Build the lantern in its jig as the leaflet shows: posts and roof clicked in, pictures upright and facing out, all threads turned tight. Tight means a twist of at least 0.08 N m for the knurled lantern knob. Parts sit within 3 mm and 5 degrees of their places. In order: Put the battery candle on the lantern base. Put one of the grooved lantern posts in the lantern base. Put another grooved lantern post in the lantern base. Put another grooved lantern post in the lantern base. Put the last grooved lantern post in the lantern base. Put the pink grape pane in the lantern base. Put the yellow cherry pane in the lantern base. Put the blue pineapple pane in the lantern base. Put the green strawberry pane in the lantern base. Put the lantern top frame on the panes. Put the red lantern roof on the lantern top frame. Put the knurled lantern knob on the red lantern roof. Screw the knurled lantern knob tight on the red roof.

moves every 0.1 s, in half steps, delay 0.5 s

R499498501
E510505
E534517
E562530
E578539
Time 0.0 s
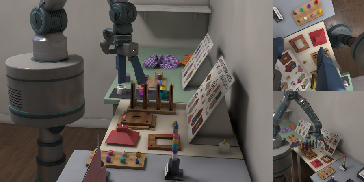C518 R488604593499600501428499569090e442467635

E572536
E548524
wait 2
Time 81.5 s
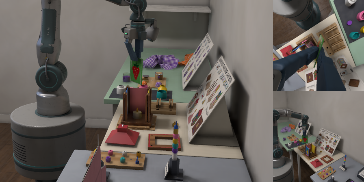C518 R501601664498600499575502567002e409517670

R499508422498456501500
R497506441498468500500
R498506468498482500500
R497506490
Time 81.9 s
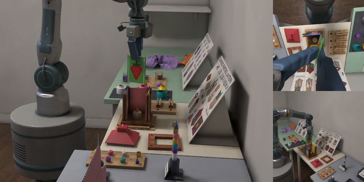C518 R501596642499600500538500592002e410517668

R498504500
R498502502
hold
hold
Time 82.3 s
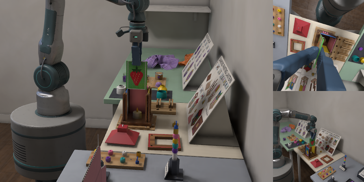C518 R501598627499600501510499600001e415517665

hold
R498508498
R498518498
R498520500502500500500
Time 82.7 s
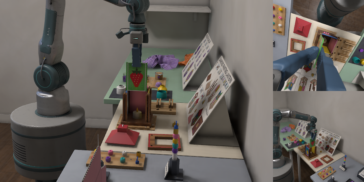C518 R501599627499600500509500600001e416517664

R496518500
R496512500
hold
hold
R498496500
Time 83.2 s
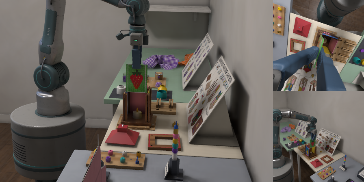C518 R501602627499600500509500600001e416517664

R498502500
R498524500
R498550500
R498564500
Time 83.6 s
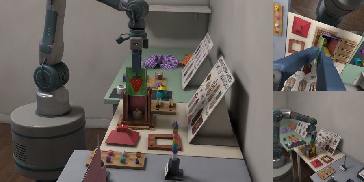C518 R501605627499600501509499600001e417517664

R498568500
R498568500
R498566500
R498554500
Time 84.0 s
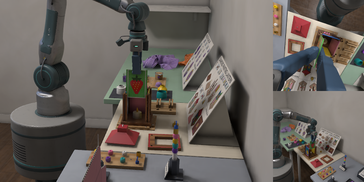C518 R501607627499600501509499600001e418518663

R498540500
R496528500
R496520500
R498510500
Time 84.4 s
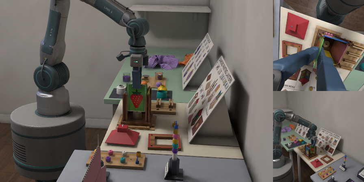C518 R502622627499600501509499600001e422519661

hold
hold
R498500500500500500510
hold
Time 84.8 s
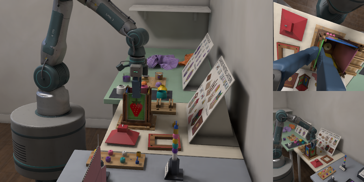C518 R501633627499600501509499600001e426520660

hold
hold
hold
hold
hold
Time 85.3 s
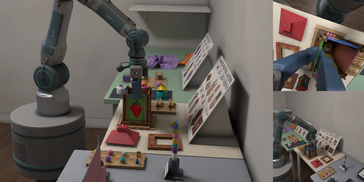C518 R501633627499600501509499600002e427520659

hold
R498468504
R500438502500500498525
R512430475499500494500
R527446441499500490525
R538484416499498488500
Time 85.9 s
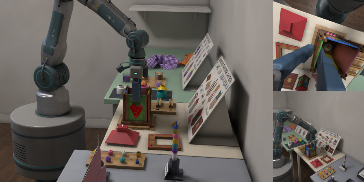C518 R501634627499600501509499600016e427520659

R542520410499496486500
R540546412498496482500
R537558415496498480500
R536562417497498482500
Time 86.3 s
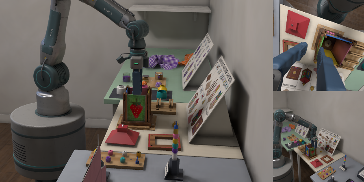C518 R504622623502600500509499600042e423519661

R538566419497498482500
R537566421497498482500
R535564424497498484500
R528554434497498486500
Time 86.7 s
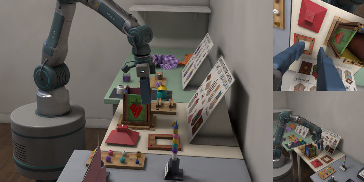C518 R513628605513599501506499600042e431522652

R521542449497498488500
R511520473
R504506492498500496500
hold
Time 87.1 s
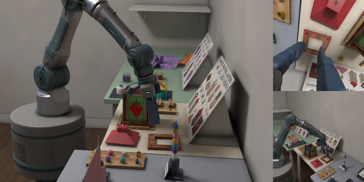C518 R521642587525597500505499600042e441528640

hold
R504520498
R510538496
R512542496500502500500
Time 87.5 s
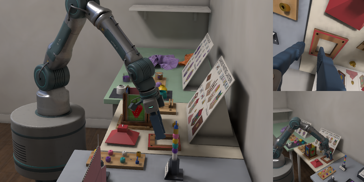C518 R525650578531595500504499600042e446534631

R510534498
R508528498
R506522498
R504512498
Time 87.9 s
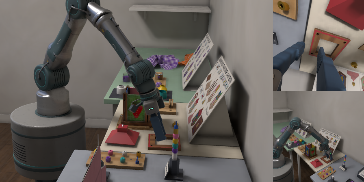C518 R526653578531595499504500600042e447535631

hold
hold
R500500500500500500460
R500500500498500500460
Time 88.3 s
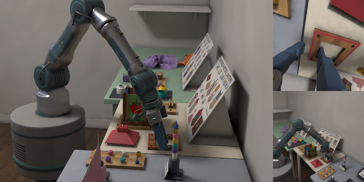C518 R529661577531595499504500600042e451539628

R500500500498500498460
R500500500500500498468
hold
hold
hold
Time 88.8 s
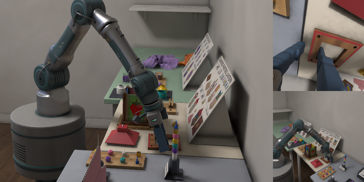C518 R529662577531595499504500600042e453540627

hold
R498472502
R496442506
R489418517
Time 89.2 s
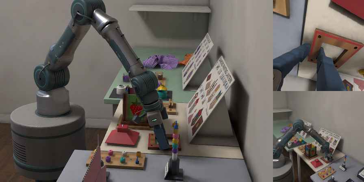C518 R529662577531595499504500600025e453540627

R483410527
R481404531500502500500
R482404533
R482406535
R478410539502502502500
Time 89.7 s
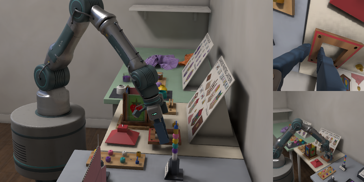C518 R529656577531595498505500600024e450538629

R471422552
R464436566502502500500
R459458577
R454478584
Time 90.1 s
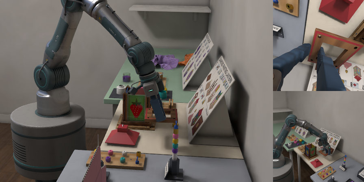C518 R525634584532595498505501600024e441529639

R455494588502502500500
R454502588
R453506588
R455506584
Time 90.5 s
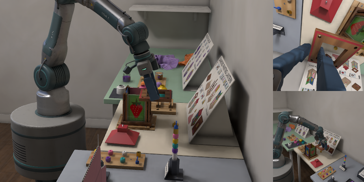C518 R519619596532595497507500600024e429522650

R462504570502502502500
R470504551
R485504528502500500500
R493504509
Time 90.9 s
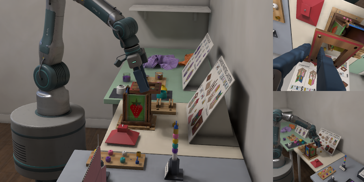C518 R510618615532595497509500600024e416518661

R498504500
R498502500
hold
hold
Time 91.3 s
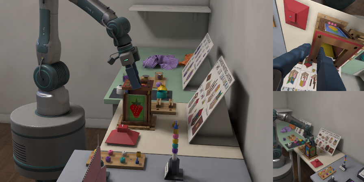C518 R502620629531595497510500600024e406516668

hold
R496508498
R496516498500498500500
R498520500
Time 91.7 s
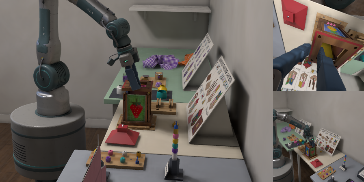C518 R502621629531595498509500600024e406516669

R498516500
R496508500
R496502500
hold
hold
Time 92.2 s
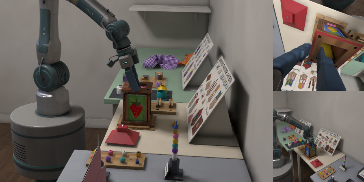C518 R502623629531595498509500600024e407516668

R498502500500500500513
hold
hold
hold
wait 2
